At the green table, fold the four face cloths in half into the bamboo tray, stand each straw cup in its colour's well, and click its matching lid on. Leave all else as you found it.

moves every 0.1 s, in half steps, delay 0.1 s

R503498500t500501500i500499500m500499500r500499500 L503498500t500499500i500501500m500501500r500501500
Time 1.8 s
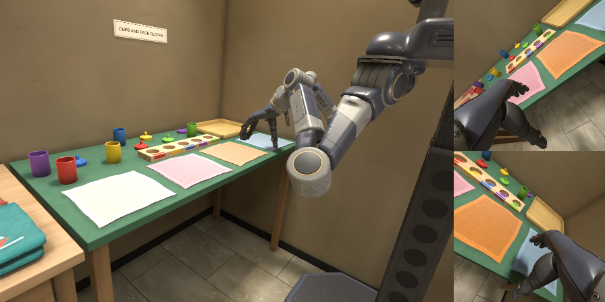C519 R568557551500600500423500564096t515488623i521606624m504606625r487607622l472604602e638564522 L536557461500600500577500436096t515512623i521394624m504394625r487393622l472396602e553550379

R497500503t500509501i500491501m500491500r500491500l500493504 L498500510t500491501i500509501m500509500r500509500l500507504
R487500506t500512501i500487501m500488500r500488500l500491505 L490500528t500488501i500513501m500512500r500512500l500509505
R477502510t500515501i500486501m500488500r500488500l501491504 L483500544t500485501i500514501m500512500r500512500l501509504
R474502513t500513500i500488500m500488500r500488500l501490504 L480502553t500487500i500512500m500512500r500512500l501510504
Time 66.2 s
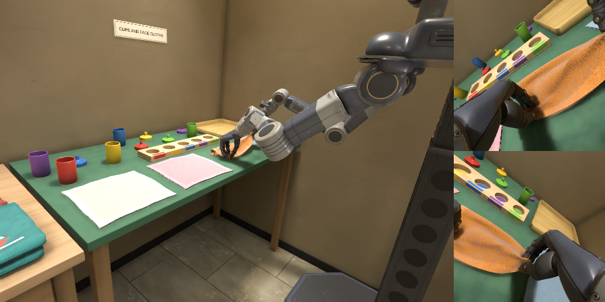C519 R540578563494600500424495564005t515536624i521556625m504556626r487550622l472552609e631560523 L513595525501600505581502441003t516462624i521444626m504443626r487450622l473448609e542547428

L490476492501506501500
L490472492501508501500
L490468495501506501500t499499500
L490466495501504501500
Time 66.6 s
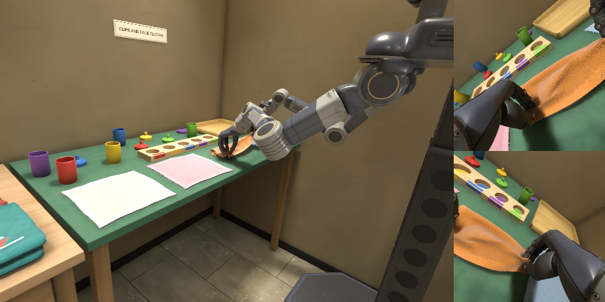C519 R540578563494600500424495564005t515536624i521556625m504556626r487550622l472552609e631560523 L511589524500600505577503437004t516463624i521444626m504444625r487450622l473448609e540546426

L492466497t499499500
L494466500e487480504
L496468501501500501500
L496470501
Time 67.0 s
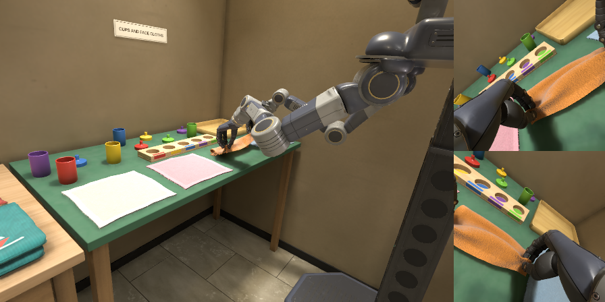C519 R540577563493600500424495564005t515537624i521556625m504556626r487550622l472552609e631560523 L509583524500600506577504436004t515463625i521444626m504444625r487450622l473448609e538543425

L496474501
L499478501
L501486501501500501500
hold
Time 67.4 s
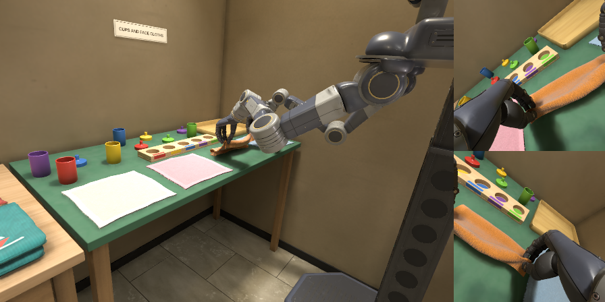C519 R540578563494600500424495564005t515537624i521556625m504556626r487550622l472552609e631560523 L508577524499600507577505436004t515463625i521444626m504444625r487450622l473448609e537541426

hold
hold
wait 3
R499486501501500501500 L499486501501500501500
R496474504503500503500 L496474504
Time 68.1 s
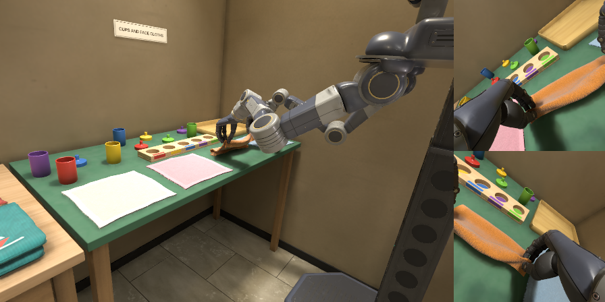C519 R540577563494600500424495564005t515537624i521556625m504556626r487550622l472552609e631560523 L508577524499600507577505436004t515463625i521444626m504444625r487450622l473448609e537541426

R494466505504500504500 L494466505503500503500
R494462505504500504500 L494464505504500504500
R494458505504500504500 L494458505505500506500
R494456505505500506500 L494454505504500507500e488478505
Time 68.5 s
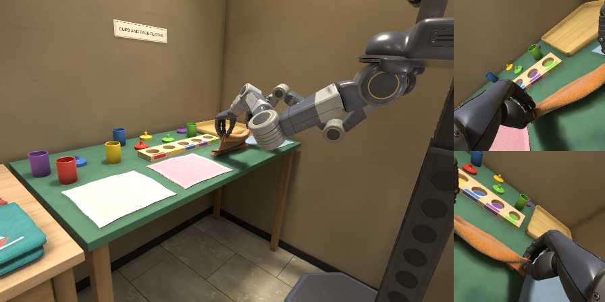C519 R538569565490599503424491564005t515537624i521556625m504556626r487550622l472552609e629558525 L506569526495599510576510436004t515463625i521444626m504444625r487450622l473448609e535538427

R496450504505500506500 L496450504504500507500
R500446503507500507500 L499446501505500506500
R503442500508500509500 L501442499507500507500
R507438499508500509500 L504438499509500510500
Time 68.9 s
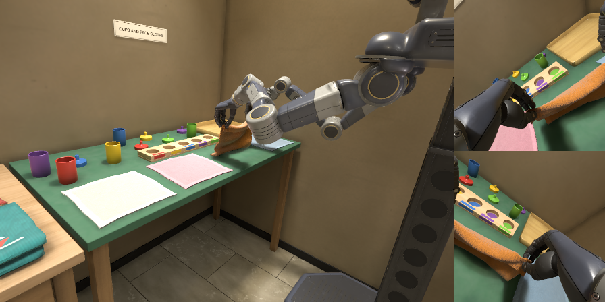C519 R537557566484598508425483563005t515537624i521556625m504556626r487550622l472552609e627555526 L505557527490599514576516437004t515463625i521444626m504444625r487450622l473448609e533534427

R510432499508500512500e498490515 L508432500511500512500e490480498
R511430501509500513500 L511430501511500512500e489478499
R514438504509500510500 L514438501508500512500e493482504
R515450505508500509500 L515448505507500510500e495484507
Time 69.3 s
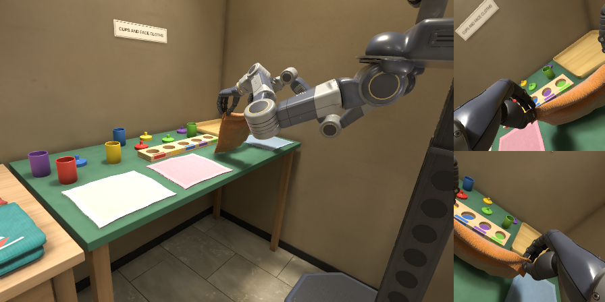C519 R539543567476596514427472562005t515537624i521556625m504556626r487550622l472552609e626554529 L506543528481596521574528438004t515463625i521444626m504444625r487450622l473448609e531530427

R516462509505500506500 L518462508505500506500
R519474512504500504500 L520474514503500503500
R526480520 L527480521503500503500
R533484527501500501500 L533482527
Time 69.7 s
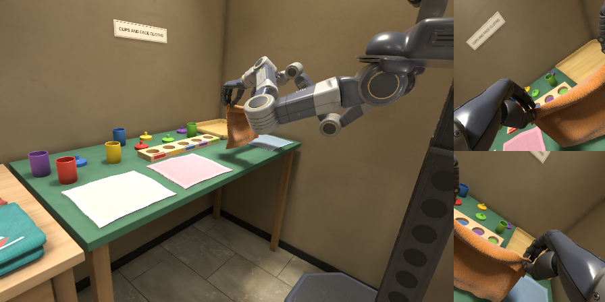C519 R543536570473595518428468561005t515537624i521556625m504556626r487550622l472552609e628553530 L510536531478595524573532439004t515463625i521444626m504444625r487450622l473448609e531527430

R538484533 L538484533501500501500
R542486538501500501500 L541488536501500501500
R540488539 L540490539e509484540
R540492539501500501500 L540492539501500501500e510482542
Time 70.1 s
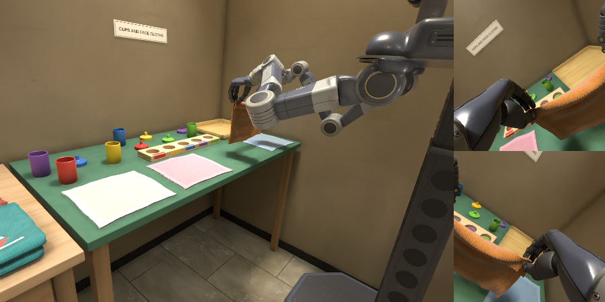C519 R551534578472594518428467561005t515537624i521556625m504556626r487550622l472552609e631553533 L518534539477594525572534440004t515463625i521444626m504444625r487450622l473448609e533525439

R539494538 L541494536
R538496536 L538496536
R534496532 L535496533
R530498527 L530496527
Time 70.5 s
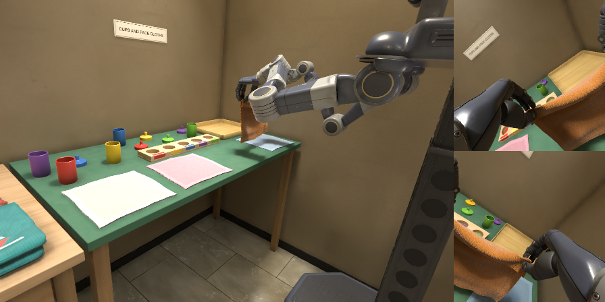C519 R558533586471594519428466561005t515537624i521556625m504556626r487550622l472552609e634553535 L526533547477594525572534440004t515463625i521444626m504444625r487450622l473448609e535523446

R519498515 L518496514
hold
hold
L499500496
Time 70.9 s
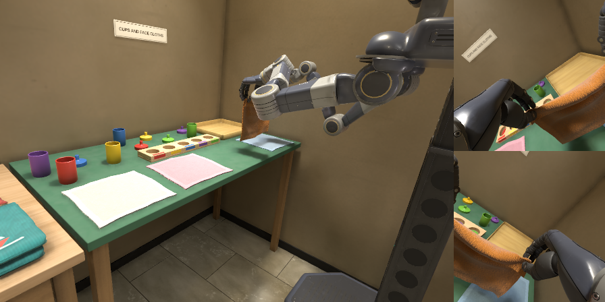C519 R561533589471594519428466561005t515537624i521556625m504556626r487550622l472552609e635553537 L529533550477594525572534440004t515463625i521444626m504444625r487450622l473448609e537522450

hold
hold
hold
hold
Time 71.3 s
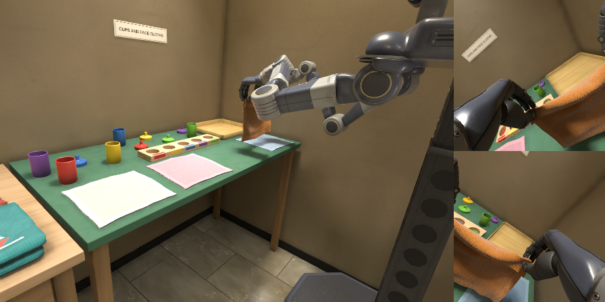C519 R561533589471594519428466561005t515537624i521556625m504556626r487550622l472552609e635553537 L529533550477594525572534440004t515463625i521444626m504444625r487450622l473448609e537522450

hold
hold
hold
hold
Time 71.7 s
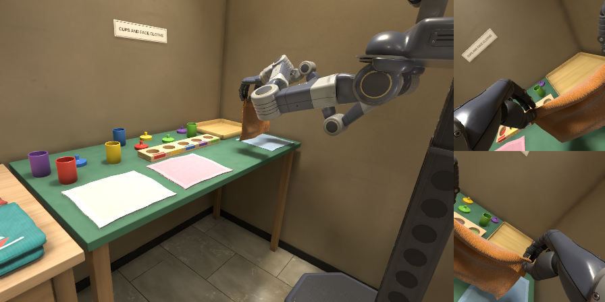C519 R561533589471594519428466561005t515537624i521556625m504556626r487550622l472552609e635553537 L529533550477594525572534440004t515463625i521444626m504444625r487450622l473448609e537522450

hold
hold
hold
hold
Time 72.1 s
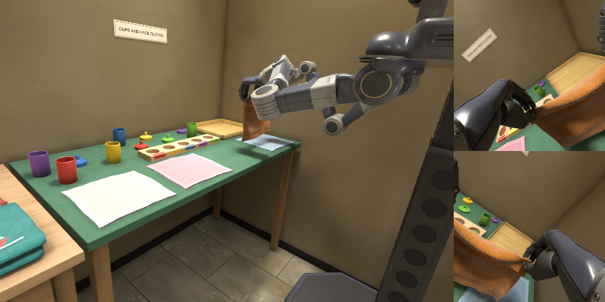C519 R561533589471594519428466561005t515537624i521556625m504556626r487550622l472552609e635553537 L529533550477594525572534440004t515463625i521444626m504444625r487450622l473448609e537522450

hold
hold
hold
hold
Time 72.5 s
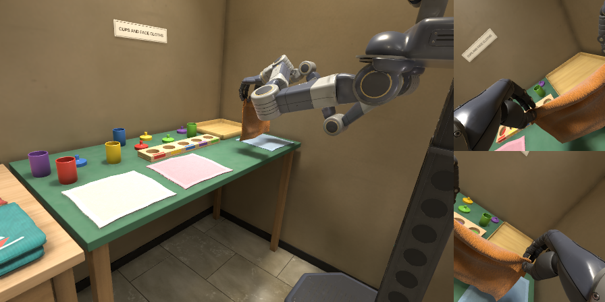C519 R561533589471594519428466561005t515537624i521556625m504556626r487550622l472552609e635553537 L529533550477594525572534440004t515463625i521444626m504444625r487450622l473448609e537522450

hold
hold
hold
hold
